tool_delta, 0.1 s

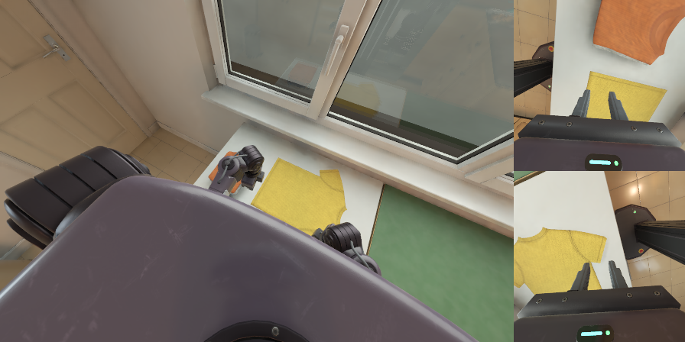R 221 679 55, 0 100 0, -68 0 -73, 34. L -18 679 298, 0 100 0, 35 0 94, 34. Base. Camera 877, 0 88 47, 100 0 0

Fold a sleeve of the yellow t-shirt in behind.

R501500500500500487500 L489495500500500510500 B500500500
